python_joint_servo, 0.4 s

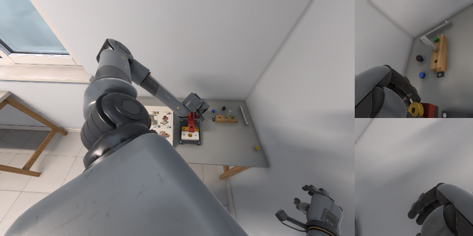R joints -23 48 -26 128 -33 -39 72, 468 -236 1005, 48 0 -88, 88 0 48, 36, tips 17 20 123, 26 73 125, 6 73 124, -13 40 66. L joints 48 84 -94 117 9 -44 87, 506 325 926, 1 20 -98, -100 5 0, 19, tips 18 -30 123, 25 -67 124, 6 -65 124, -13 -40 60. Torso joints 793. Base. Head 50 55. Camera 95 55 1537, 37 44 -82, 77 -64 0
right.servo_j([-0.403, 0.844, -0.459, 2.239, -0.575, -0.687, 1.255])
right.gripper.move(0.036)
right.move_thumb(0.017, 0.020, 0.123)
right.move_index(0.026, 0.073, 0.125)
right.move_middle(0.006, 0.073, 0.124)
right.move_ring(-0.013, 0.040, 0.066)
left.servo_j([0.836, 1.465, -1.644, 2.036, 0.152, -0.766, 1.520])
left.gripper.move(0.019)
left.move_thumb(0.018, -0.030, 0.123)
left.move_index(0.025, -0.067, 0.124)
left.move_middle(0.006, -0.065, 0.124)
left.move_ring(-0.013, -0.040, 0.060)
torso.move(0.793)
base.move(0.000, 0.000, 0.000)
head.move(0.877, 0.959)

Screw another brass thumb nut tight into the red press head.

right.servo_j([-0.401, 0.842, -0.461, 2.236, -0.577, -0.686, 1.255])
right.move_thumb(0.017, 0.021, 0.123)
left.servo_j([0.834, 1.358, -1.584, 2.037, 0.313, -1.104, 1.739])
left.gripper.move(0.025)
left.move_thumb(0.018, -0.026, 0.123)
left.move_index(0.025, -0.068, 0.124)
left.move_middle(0.006, -0.067, 0.125)
left.move_ring(-0.013, -0.041, 0.061)
torso.move(0.794)
